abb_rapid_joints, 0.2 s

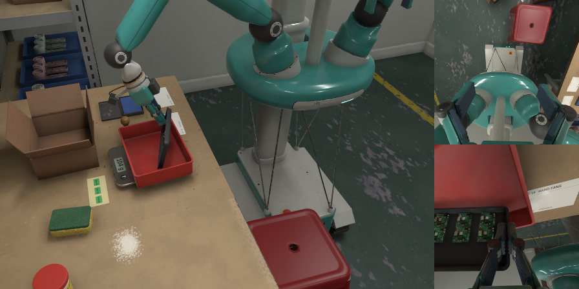R joints 75 27 90 8 65 -154, 202 -583 98, 12 39 -91, -96 28 0, 2. L joints -47 24 75 -13 96 48, 371 -23 427, 0 0 -100, 0 -100 0, 96. Torso joints 514. Camera 1125 -725 789, -72 25 -65, 32 95 1
T_ROB_R: MoveAbsJ [75.4,26.5,89.6,8.1,65.4,-153.8], vmax, fine, tool0;
T_ROB_R: g_MoveTo 1.8;
T_ROB_L: MoveAbsJ [-47.3,24.4,74.9,-13.5,95.5,47.7], vmax, fine, tool0;
T_ROB_L: g_MoveTo 96.0;
Set_torso [513.8];

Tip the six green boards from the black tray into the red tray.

T_ROB_R: MoveAbsJ [78.0,34.3,78.0,11.7,78.2,-156.8], vmax, fine, tool0;
T_ROB_R: g_MoveTo 0.0;
T_ROB_L: MoveAbsJ [-47.3,24.5,74.8,-13.5,95.6,47.7], vmax, fine, tool0;
